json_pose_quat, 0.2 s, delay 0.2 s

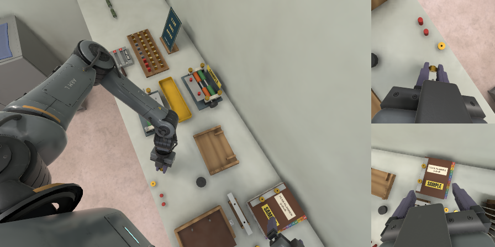R 331 -300 202, 57 0 -82, 0 -100 0, 94. L 207 188 69, -40 -16 -90, -37 93 0, 22. Base. Head 42 69. Camera 202 37 901, 27 24 -93, 66 -75 0
{"right": {"position": [0.331, -0.300, 0.202], "rotation": [0.001, 0.954, 0.000, 0.300], "gripper": 0.094}, "left": {"position": [0.207, 0.188, 0.069], "rotation": [0.218, 0.184, -0.958, 0.040], "gripper": 0.022}, "base": [0.000, 0.000, 0.000], "head": [0.725, 1.200]}

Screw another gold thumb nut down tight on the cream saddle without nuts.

{"right": {"position": [0.330, -0.300, 0.202]}, "left": {"position": [0.247, 0.191, 0.072], "rotation": [0.008, 0.193, -0.981, -0.001], "gripper": 0.000}}
